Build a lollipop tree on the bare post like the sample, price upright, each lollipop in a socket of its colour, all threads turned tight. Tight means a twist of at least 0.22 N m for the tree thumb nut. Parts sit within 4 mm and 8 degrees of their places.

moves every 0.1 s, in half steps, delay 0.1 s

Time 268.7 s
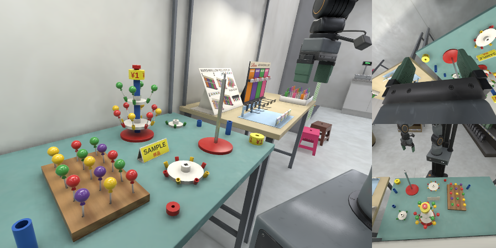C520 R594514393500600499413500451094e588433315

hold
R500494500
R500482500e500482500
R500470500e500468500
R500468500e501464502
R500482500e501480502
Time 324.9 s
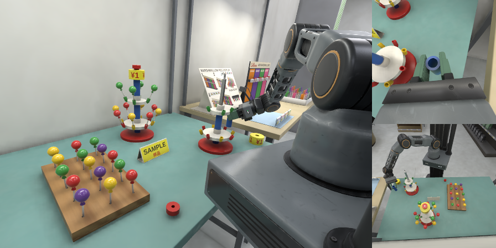C520 R557566473415548524528501596025e587483401

R491410436498498499500
R494410431
R496414431499498498500
R496416429
R494414429
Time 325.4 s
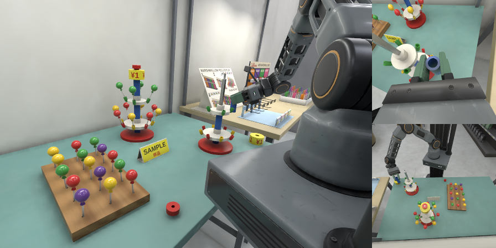C520 R555543456416549523528502596025e585457388

R487414429
R479418429
R466420433498500499500
R452422436496500501500
R439426442
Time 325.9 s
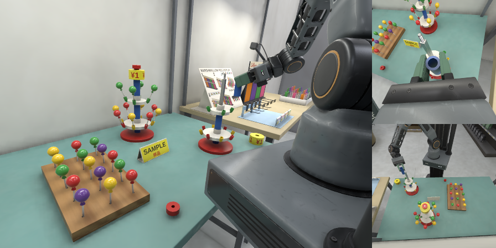C520 R550521438416549523528502596025e580438367

R433430449499498504500
R437436457
R449444464503498503500
R464454474505498503500
R479466483507498502500
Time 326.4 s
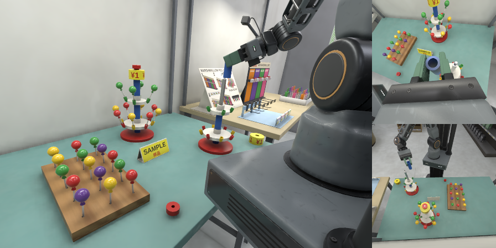C520 R535504425415548523527503596025e573429347

R491480490
R497492497
hold
hold
hold
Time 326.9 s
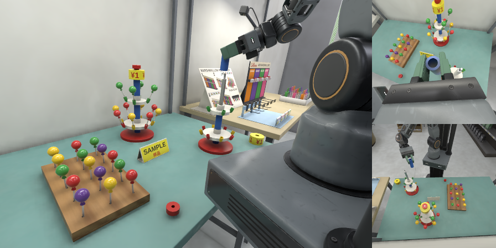C520 R532499422414546523527500596025e572428342

R507498519
R513498540
R518500561
R520502567
R517510557
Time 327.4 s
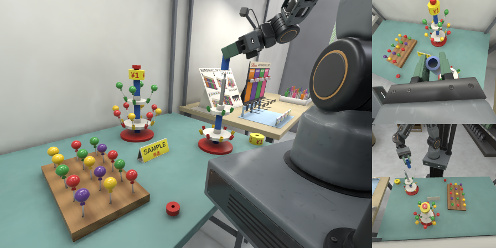C520 R534499430414546523526500596025e573429348

R513520542
R508528523
R504532507
R500532500
R500530500
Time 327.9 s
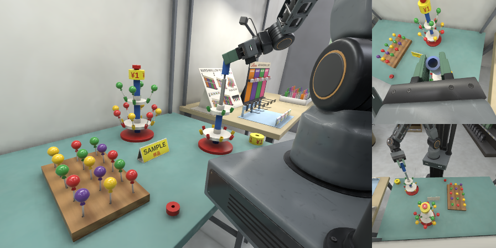C520 R537505439414546523527500596025e574433359

R500526500
R500524500
R500532500
R500548500
R500570500
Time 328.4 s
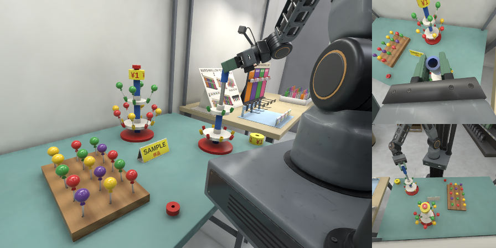C520 R537512439414546523526500596025e575435363

R500584500
R500582500
R500564500
R500544500
R501528502
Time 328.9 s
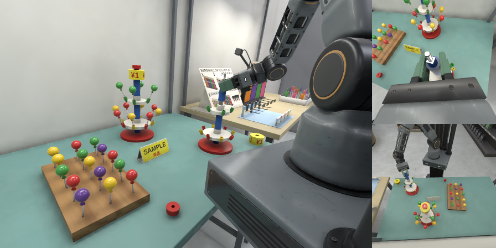C520 R537531439414546523526500596025e576442374

R500512500
hold
hold
R500500500
hold
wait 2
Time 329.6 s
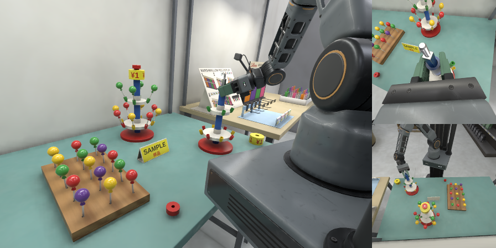C520 R537534439414546523526500596025e576443376

R500500500500500500540
R500500500500500500540
R500500500500500500540
R501500502500500500540
R500500500500500500540
R500500500500500500535
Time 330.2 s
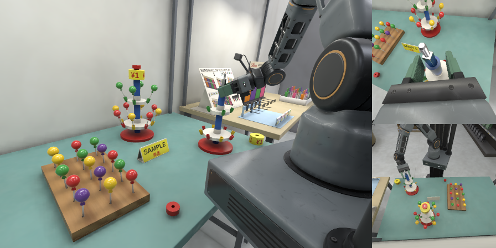C520 R537534439414546523526500596053e576444376

hold
hold
hold
hold
hold
R508490498
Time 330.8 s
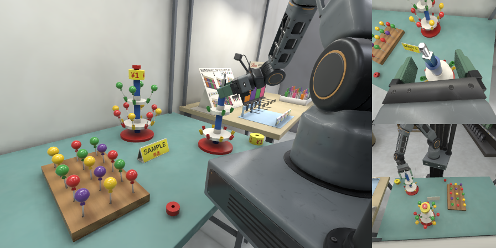C520 R537534439414546523526500596084e576444376

R517478495499500498500
R533458491
R547446490499502498500
R561474503497512495500
R565522518494524491500
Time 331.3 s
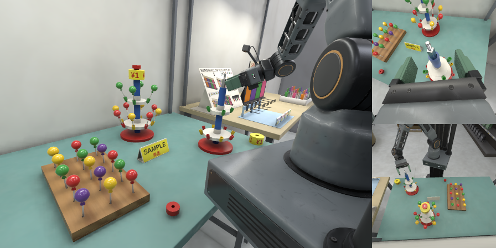C520 R547525438416548526530500595084e579439369

R565562528491532488500
R565576528489532489500
R567580526488532487500
R567580526490532486500
R569582525492534486500
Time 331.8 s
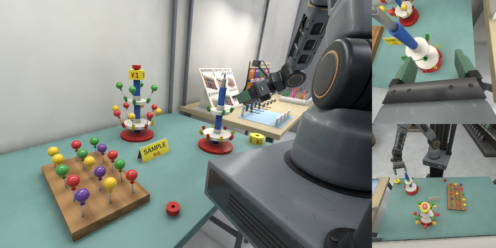C520 R564544445432560542555504583084e585445376

R571578527493534487500
R571574527490534486500
R569568527490534486500
R567566526490532486500
R564566522491530488500
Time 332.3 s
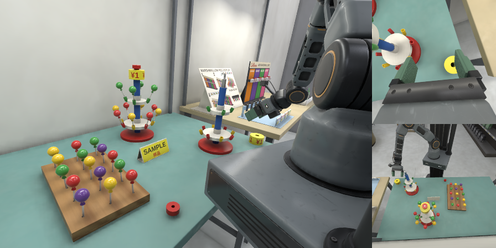C520 R580561451452569553576503565084e590452383

R557560518491528490500
R543554515491522490500
R526540512494514493500
R513530509497508497500
R503516505
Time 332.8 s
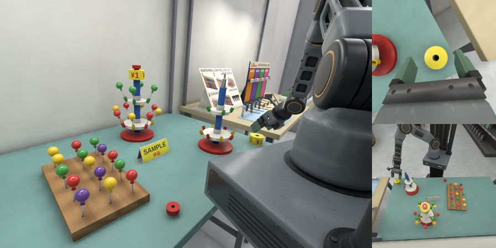C520 R591575455468576556587501550084e594462389

hold
hold
hold
R495514505
R490530511
R487544514
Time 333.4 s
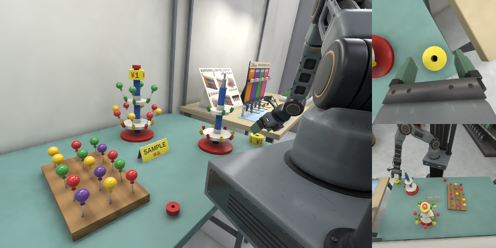C520 R591577456468577556587500549084e594464390

R489546513
R493538512
R494526510
R497512505
hold
